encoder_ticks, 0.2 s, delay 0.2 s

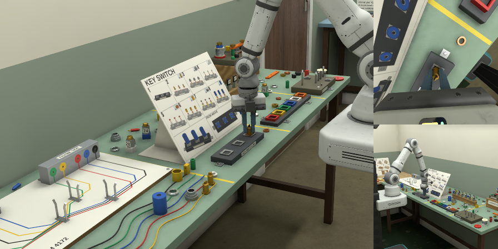R joints -11 33 128 0 20 63, 458 77 43, -1 0 -100, -79 -61 1, 16. Torso joints 518. Base. Camera -341 1507 683, 56 -75 -35, -81 -58 -6
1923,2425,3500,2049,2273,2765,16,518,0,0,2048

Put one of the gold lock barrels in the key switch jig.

1923,2424,3500,2049,2275,2765,28,519,0,0,2048
